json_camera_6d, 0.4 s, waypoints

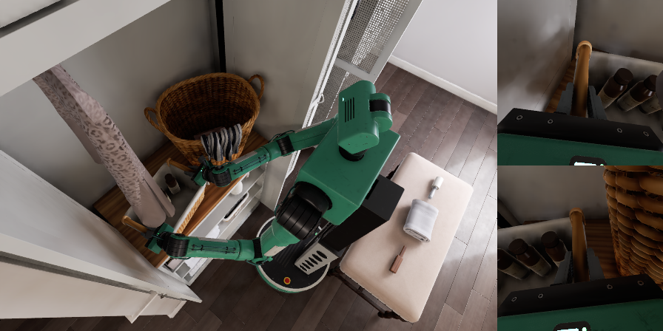R -282 23 1255, -80 -11 59, 43 -78 44, 23. L -427 275 1112, -79 -11 61, 45 -77 45, 23. Camera 1636, 3 -49 -87
{"right": {"position": [-0.282, 0.023, 1.255], "rotation": [-0.412, -0.610, -0.677, 0.434, -0.784, 0.443], "gripper": 0.023}, "left": {"position": [-0.427, 0.275, 1.112], "rotation": [-0.420, -0.627, -0.656, 0.452, -0.772, 0.448], "gripper": 0.023}}

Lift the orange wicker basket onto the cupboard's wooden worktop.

{"right": {"position": [-0.282, 0.024, 1.259], "rotation": [-0.409, -0.605, -0.683, 0.419, -0.790, 0.448], "gripper": 0.000}, "left": {"position": [-0.429, 0.277, 1.116], "rotation": [-0.411, -0.626, -0.663, 0.449, -0.772, 0.450], "gripper": 0.000}}
